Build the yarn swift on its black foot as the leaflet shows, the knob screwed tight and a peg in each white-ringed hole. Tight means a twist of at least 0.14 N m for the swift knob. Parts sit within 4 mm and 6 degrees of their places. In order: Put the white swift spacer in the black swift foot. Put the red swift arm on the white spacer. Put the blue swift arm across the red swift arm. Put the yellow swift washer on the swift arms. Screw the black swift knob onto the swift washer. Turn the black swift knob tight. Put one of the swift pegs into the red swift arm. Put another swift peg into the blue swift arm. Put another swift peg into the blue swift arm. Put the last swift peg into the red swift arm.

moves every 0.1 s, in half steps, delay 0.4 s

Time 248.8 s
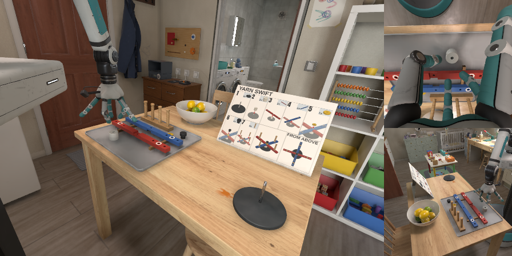C524 R414577440500600500508500600052t500466646i612464630m520528647r480527646l388464630e406427387

R495520503
R491546509
R491566509
R494574505
R496560502500500500500
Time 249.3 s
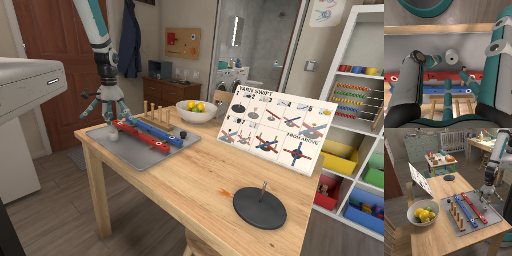C524 R414578441500600500508500600051t500466646i612464630m520527647r480527646l388464630e405429390

R497536499
R498516496
hold
R502498499
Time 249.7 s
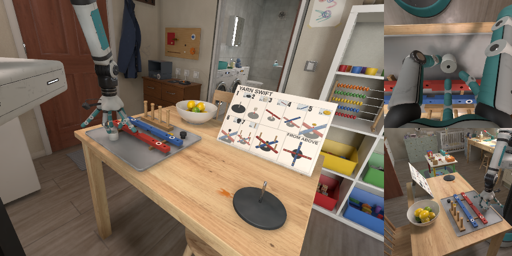C524 R412593443500600499507501600051t500466646i612464630m520527647r480527646l388464630e406440398

hold
Rt500501500i501500499m499499500r501499500l499500499
R499498498t500504500m497496500r503496500
Rt500504500m497496500
